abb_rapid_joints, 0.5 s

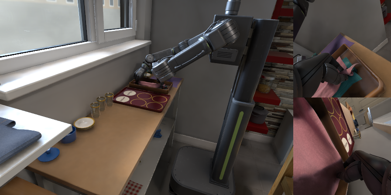R joints 54 28 -76 63 95 -37 -83, 606 -87 29, 41 2 -91, -1 100 2, 0, tips 11 31 105, 14 44 106, 5 38 53, -8 36 47, -18 35 43. L joints 52 18 -87 89 -112 45 156, 407 -88 30, 1 -2 -100, 0 100 -2, 0, tips 13 -31 105, 14 -43 106, 5 -38 53, -9 -36 47, -18 -35 43. Torso joints 773. Base. Camera 114 1102 514, 29 -86 -43, -94 -34 5
T_ROB_R: MoveAbsJ [54.4,27.6,-76.1,63.3,95.1,-36.6,-82.7], vmax, fine, tool0;
T_ROB_R: g_MoveTo 0.0;
T_ROB_R: Set_thumb [11.2,30.8,104.7];
T_ROB_R: Set_index [14.1,44.0,105.8];
T_ROB_R: Set_middle [5.4,38.2,52.5];
T_ROB_R: Set_ring [-8.2,35.7,46.9];
T_ROB_R: Set_little [-18.4,35.2,42.5];
T_ROB_L: MoveAbsJ [52.0,18.1,-86.8,88.9,-111.8,44.8,155.9], vmax, fine, tool0;
T_ROB_L: g_MoveTo 0.0;
T_ROB_L: Set_thumb [12.7,-30.9,104.9];
T_ROB_L: Set_index [14.1,-43.2,105.5];
T_ROB_L: Set_middle [5.2,-37.7,52.8];
T_ROB_L: Set_ring [-8.5,-35.7,47.1];
T_ROB_L: Set_little [-18.2,-34.8,43.1];
Set_torso [772.6];
Set_base [0.0,0.0,0.0];

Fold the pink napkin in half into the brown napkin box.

T_ROB_R: MoveAbsJ [56.0,29.4,-76.4,67.0,93.5,-37.5,-78.9], vmax, fine, tool0;
T_ROB_R: Set_thumb [15.2,54.5,94.4];
T_ROB_R: Set_index [18.5,19.7,93.2];
T_ROB_R: Set_middle [5.4,37.7,52.8];
T_ROB_R: Set_ring [-8.3,35.5,47.1];
T_ROB_R: Set_little [-17.8,34.5,43.3];
T_ROB_L: MoveAbsJ [53.4,18.7,-86.0,91.6,-111.9,46.8,157.9], vmax, fine, tool0;
T_ROB_L: g_MoveTo 0.4;
T_ROB_L: Set_thumb [15.1,-55.0,94.3];
T_ROB_L: Set_index [18.8,-19.3,93.1];
T_ROB_L: Set_middle [5.2,-37.3,53.2];
T_ROB_L: Set_ring [-9.0,-35.1,47.5];
T_ROB_L: Set_little [-17.9,-34.8,43.1];
Set_base [-0.1,-0.1,0.0];
